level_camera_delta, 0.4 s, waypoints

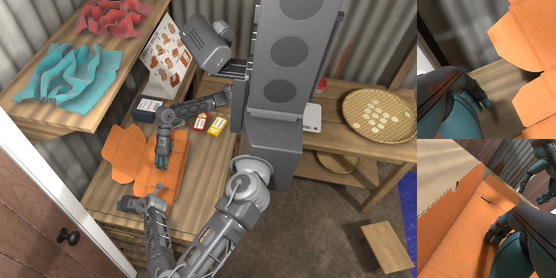R -212 1191 777, -1 100 -1, -18 -1 -98, 84, tips 16 -4 124, 21 96 125, 5 94 124, -12 97 121. L -326 1164 536, -9 96 26, 98 14 -17, 51, tips 15 -14 124, 21 -80 125, 4 -80 125, -12 -81 122. Base. Camera 1216, -1 80 60, 100 2 0

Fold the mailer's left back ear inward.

R502512502501500499499t498503500i501500500m497504502r500501500 L509514529500497499501t500500500i500500500m500500500r500500500 B500500500
